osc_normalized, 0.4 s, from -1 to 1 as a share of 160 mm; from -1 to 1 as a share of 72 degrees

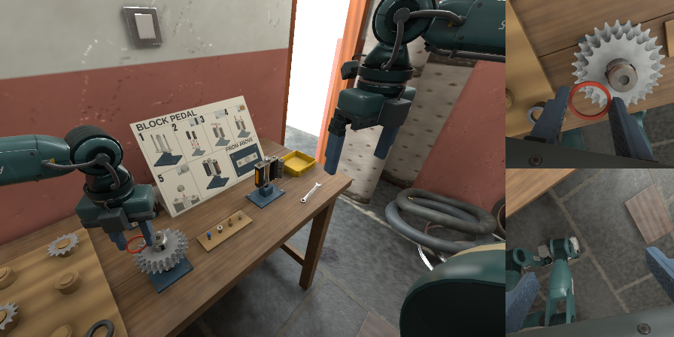R 335 -344 304, 0 0 -100, 0 -100 0, 110. L 463 60 142, 0 0 -100, -23 -97 0, 41. Base. Camera 110 -37 508, 75 -34 -56, -41 -91 0

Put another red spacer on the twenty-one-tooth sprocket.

[0.000, 0.000, 0.000, 0.000, 0.000, 0.000, -1.00, 0.073, -0.198, -0.074, 0.000, 0.000, 0.000, 0.42, 0.000, 0.000, 0.000]
